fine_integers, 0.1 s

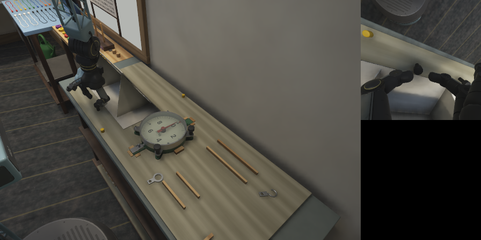R 485 290 70, -5 15 -99, -31 94 16, 33, tips 0 -29 158, 30 124 157, 0 27 160, -30 122 159. Camera 268 -573 722, 46 56 -69, 78 -63 1
48540,28996,6971,4993,-30676,-2468,3267,0,-2878,15814,3034,12446,15683,0,2719,16011,-3034,12245,15902

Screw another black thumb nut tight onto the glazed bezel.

48525,29049,6686,5000,-30710,-2473,3229,0,-2885,15801,3034,12468,15646,0,2727,16003,-3034,12593,15559
